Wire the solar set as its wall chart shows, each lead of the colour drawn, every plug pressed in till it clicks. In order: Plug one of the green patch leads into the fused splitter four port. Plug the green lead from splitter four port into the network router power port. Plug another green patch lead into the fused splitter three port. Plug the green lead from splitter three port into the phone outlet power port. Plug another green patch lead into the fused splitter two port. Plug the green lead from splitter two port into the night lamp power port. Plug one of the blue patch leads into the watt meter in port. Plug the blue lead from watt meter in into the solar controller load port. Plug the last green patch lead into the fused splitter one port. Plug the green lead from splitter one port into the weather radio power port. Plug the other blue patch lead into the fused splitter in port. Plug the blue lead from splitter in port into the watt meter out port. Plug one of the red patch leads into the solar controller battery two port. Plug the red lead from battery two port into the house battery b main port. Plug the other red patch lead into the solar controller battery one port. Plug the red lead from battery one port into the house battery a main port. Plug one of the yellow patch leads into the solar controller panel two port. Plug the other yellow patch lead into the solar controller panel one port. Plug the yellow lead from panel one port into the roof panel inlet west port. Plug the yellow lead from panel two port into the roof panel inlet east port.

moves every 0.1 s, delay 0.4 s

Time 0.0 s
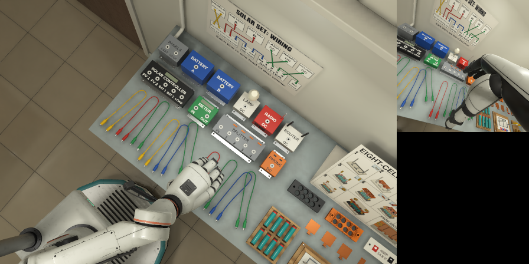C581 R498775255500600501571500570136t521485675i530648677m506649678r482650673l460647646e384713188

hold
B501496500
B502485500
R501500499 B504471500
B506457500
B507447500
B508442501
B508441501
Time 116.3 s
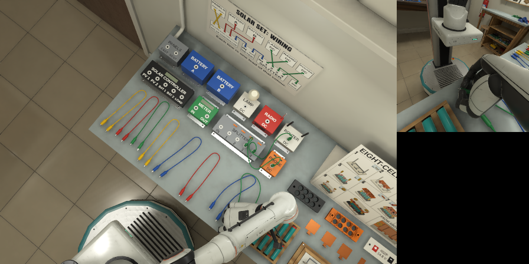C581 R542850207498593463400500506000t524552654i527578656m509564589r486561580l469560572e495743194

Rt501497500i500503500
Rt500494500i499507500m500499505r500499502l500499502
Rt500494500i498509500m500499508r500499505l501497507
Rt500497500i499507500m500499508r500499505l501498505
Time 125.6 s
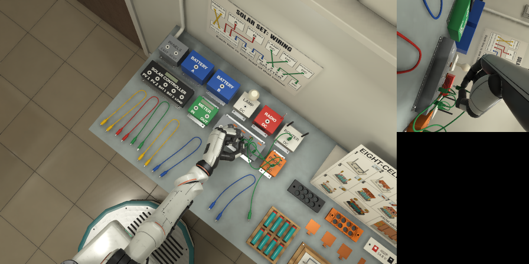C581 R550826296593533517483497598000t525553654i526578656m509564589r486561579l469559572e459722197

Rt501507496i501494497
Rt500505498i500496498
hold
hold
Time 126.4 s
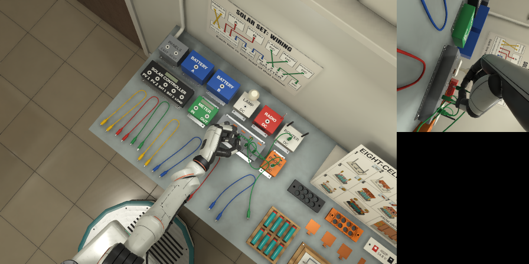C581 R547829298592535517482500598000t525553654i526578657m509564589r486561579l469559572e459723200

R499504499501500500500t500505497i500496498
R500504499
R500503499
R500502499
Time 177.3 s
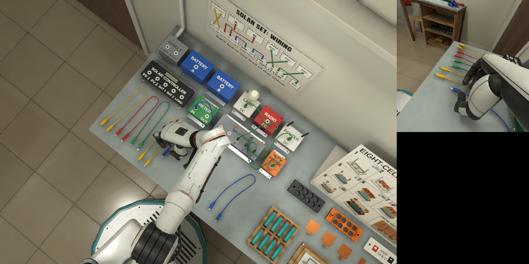C581 R476844286476593471423500564010t524544654i525589657m509562605r486557594l469555585e478730212

hold
hold
Rt500502501i500498501
Rt500504501i500496501
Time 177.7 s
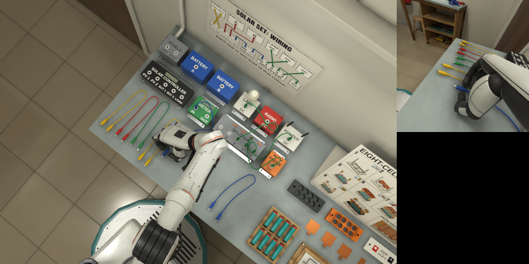C581 R475850285476593471423500564010t524544654i525589657m509562605r486557594l469555585e479731214

Rt500504500i500495500
Rt500503500i501495500
Rt500503500i501495500
Ri501495500
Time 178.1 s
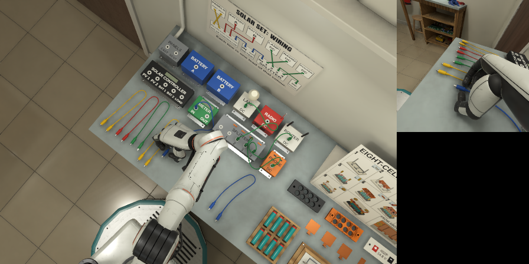C581 R475850286476593471423500564008t524545655i525588656m509562605r486557594l469555585e479731214

Rt499503500i500495500
Rt499503500i500495500
Rt500499500i500499500
Rt501504499i501495498m500500498r500500498l501501499
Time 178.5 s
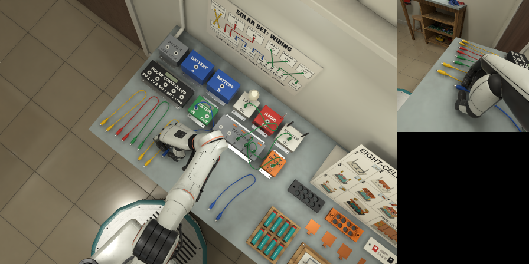C581 R475850285476593471423500564001t525550654i526582657m509562605r486557594l469555585e479731214

Rt501508496i502491495m500499495r500500496l501501496
Rt501511495i502489494r500500496
Rt501510496i502491495m500500495r500500496l501501496
Rt500506498i500494498m500500495r500500496l501501497
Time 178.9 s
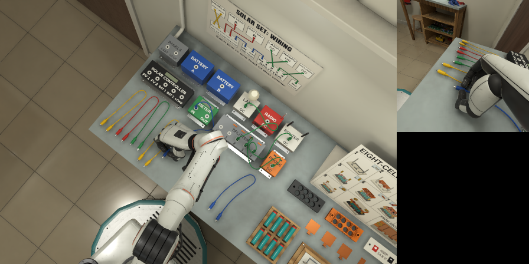C581 R475850286476593471423500564000t525551654i526579657m509562605r486557594l469555585e479731214

Rm500500496r500500496l500501497
Rt500505498i500495498m500501496r500501496l500500497
Rt500504499i500496499m500501499r499502498
R500494498502500498500m500501501r499501500l500500501
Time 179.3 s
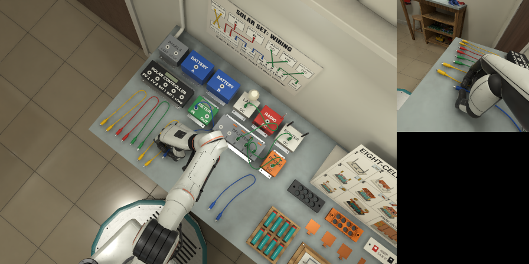C581 R475850285476593471423500564000t525552654i527577656m509561599r486557588l470557580e479731214

R499487497504500496500
R498480496507502493500i501496498m500500502r500500502
R498477496510503489500t501505498i501495497r500500501
R498476496512503487500t501506498m500500499r500501499l501500499
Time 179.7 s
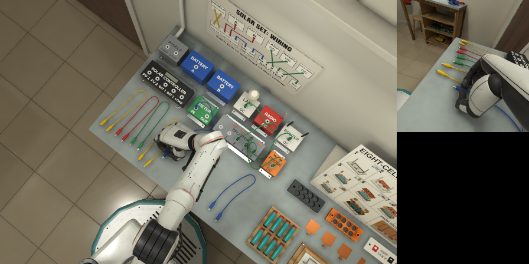C581 R475850285476593472423500564000t524552654i526578657m509562595r486558584l470557576e479731214

R498477498512503488500i501494497m500500498r500501498l501500498
R499478502513504488500t501507497i501493497m500500497r500501497
R501480505513504487500t501508496
R503482509512504487500i502492496l500501499
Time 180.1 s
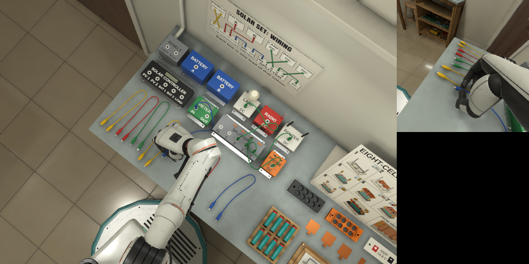C581 R475843285488598483426502567000t524552655i526577657m509562597r486558586l469557578e473724204

R505484512512504488500t501509496m500501499
R506486515512505487500i502491495
R507488517512506487500t501510495m500501499r500501499l501500499
R508489519511506487500
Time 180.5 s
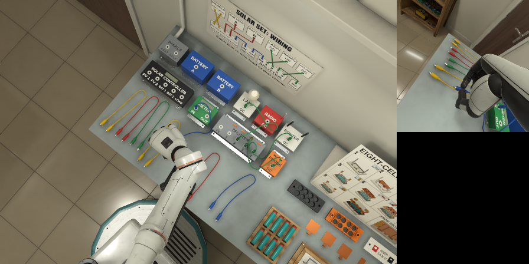C581 R476834288506600502430502572000t524552655i526577657m509562594r486559583l470557576e463716188

R509490521511506487500t501511495i501490494m500500498r500501498l500501498
R508491522511506487500
R509491523511507487500t501512494i502489493m500500498r499501498
R509492523510507488500
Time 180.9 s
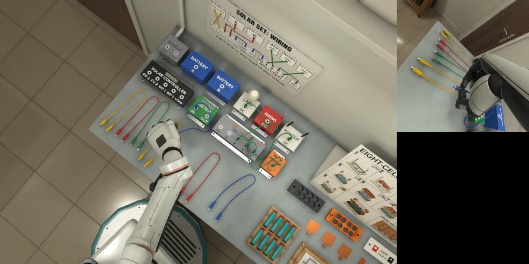C581 R480829296525595517437502578000t525552655i527577657m509563593r486560583l469558575e458714179

R509493523509507488500
R509493525509507487500
R508493526509507487500
R507493526508508487500
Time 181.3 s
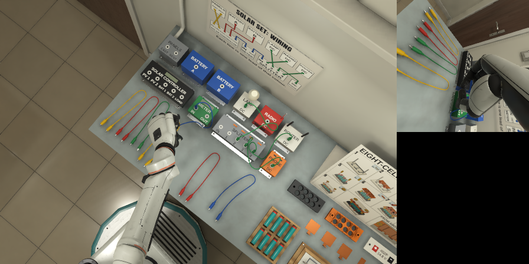C581 R485825306544586527446501584000t524552655i526577657m510563590r486561581l469559573e456713178

R507494527508508486500
R507496528507508486500
R507498529507508486500
R506502529507508486500
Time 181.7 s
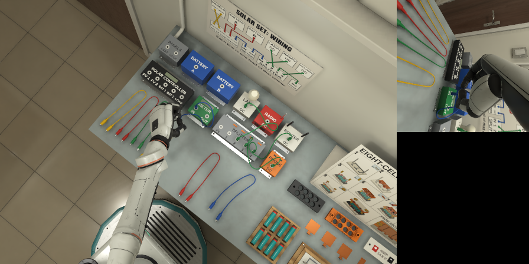C581 R490822317562573530456499590000t524552655i526577657m510564590r485561580l469559573e456714184

R503507528506508485500
R496514525504507485500
R491520521502506485500
R489521514501503489500
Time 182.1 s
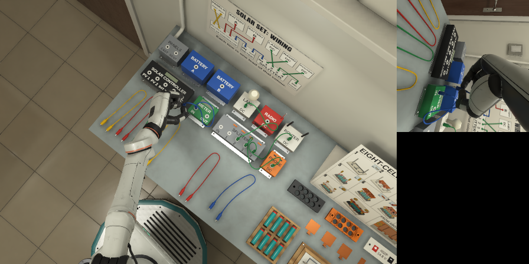C581 R495820329578556527468498595000t524552655i526577657m510564590r485561580l469559573e454718197

R490519509500500494500
R494511504t501511495i502491495m500501499r500501499l500500499
Rt501507497i501494497r500501498
Rt501506497i501495497
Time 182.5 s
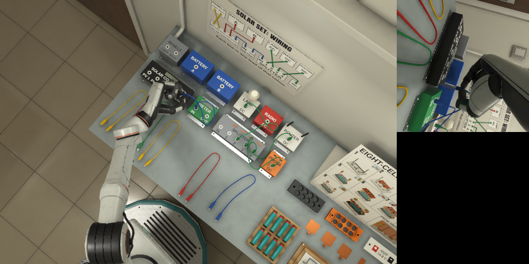C581 R494826339590538520479499598000t524552655i526577657m510564590r485561580l469559573e450727215

hold
R499500499l501500500
R499504500501500501500
R499509500502500501500
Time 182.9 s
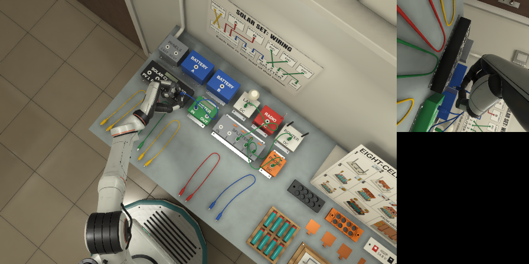C581 R492829341591535520478500598000t524552655i526577657m510564589r486561579l468559572e448731221

R500508500502500501500
R500505499
R500504499
R500504499
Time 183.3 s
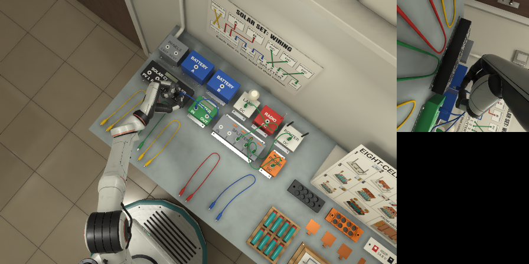C581 R491831341591536521478499598000t524552655i526577657m510564589r486561579l468559572e448732221

R500503499
R500503499i501494497
Rt501508496i501493496
Rt501509496i501492496
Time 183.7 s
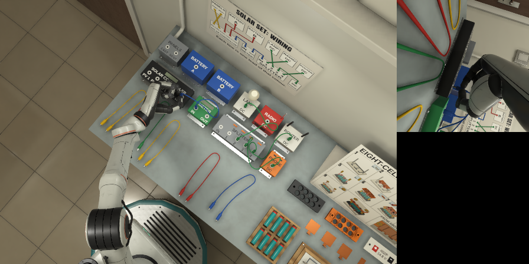C581 R491834341591536521478498598000t524552655i526577657m510564589r486561579l468559572e448733223

Rt502510495i502491495
Rt502511495i502490495
R500501498t503515493i503487493m500499500r500500501
R501502498502500501500t504521489i504481488m500499501l501500501
R501504497503500503500t504522488i504479487
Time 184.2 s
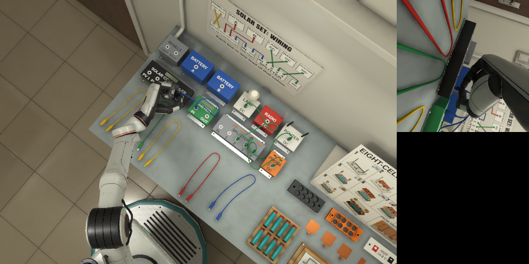C581 R491835341591536521478498598000t524552655i526577657m510564589r486561579l468559572e448734224

R501507496t504523487i504478486l501500500
R500510497501500501500m500501499r500500499
R500512497
R500513497
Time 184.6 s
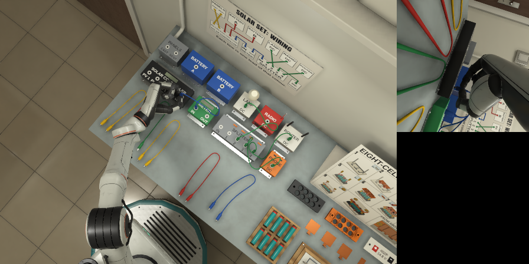C581 R491835341591536522478496597000t524553655i527577657m510564589r486561580l469559572e448734223

R501511497
R501508497
R501504498
R501500499
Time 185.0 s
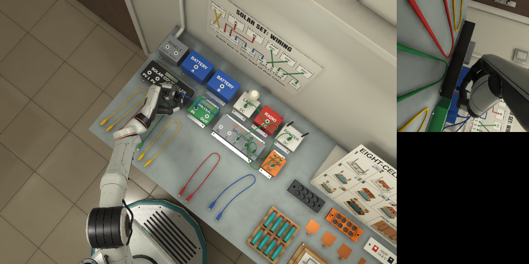C581 R491837341590537523478493597000t522553655i526577658m510564589r486561580l469559572e448734224

hold
R501500499
hold
hold
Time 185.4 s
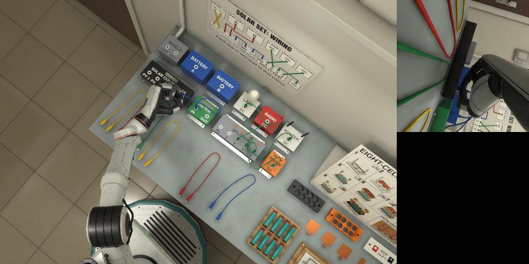C581 R491837341590537523478494597000t522553655i526577658m510564589r486561579l469559572e448735224

Rt502512494i502488493
Rt499500500i500499500
Rt500499500i500501500
Rt500498500i500502500
R501501499t501498500i500502500
Rt500497500i499503500
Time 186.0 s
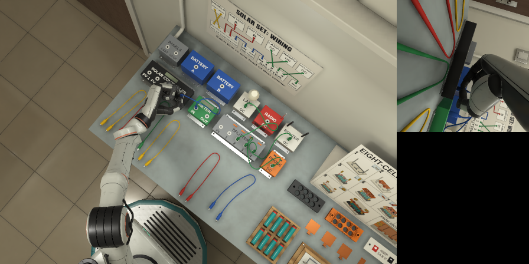C581 R491837341590538523478494597000t522553655i526577658m510564589r486561579l469559572e448734224

Rt501492500i499510499m500498506r500497504l501498504
R500498499m500497510r500496505l500498504
Rt501497500m499497511r500498508l501497508
Rt501500500m499500509r500499505
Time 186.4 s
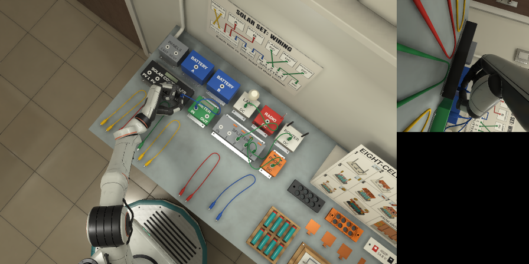C581 R491838341590538523478494597000t523551655i526580658m510564589r486561579l469559572e448735224

Rr500500503l500500504
Rr500500503l500500503
Rm500500502r500500503
Rr500500503l501500502
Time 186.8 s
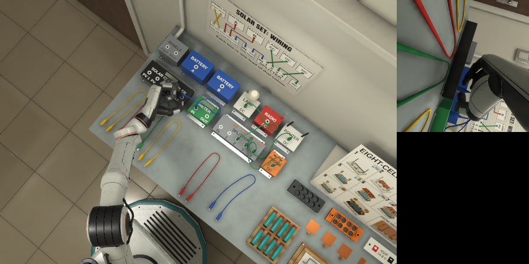C581 R491837341590538523478494597009t523544655i525589657m509561600r486558587l469556579e448735224

Rr500500503l501500502
hold
R498497498
R496495498
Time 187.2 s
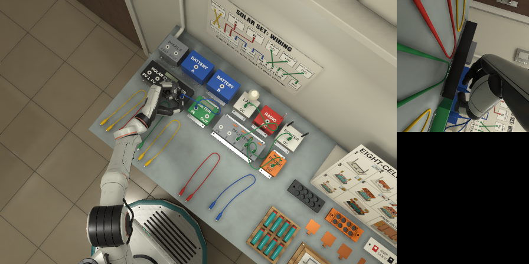C581 R491837341590538523478494597010t524544655i525590657m509561604r486557591l469556583e448735224

R493491497
R491488497
R491482497501500501500
R494476497502499503500
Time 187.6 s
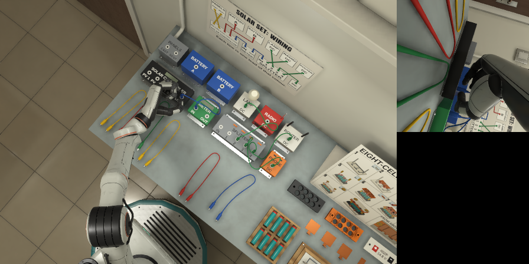C581 R491837341590538523478494597010t524544655i525590657m509561605r486557593l470556585e448735224

R496473496502497507500
R497474494500495511500
R494479491498493514500
R490484488497491514500
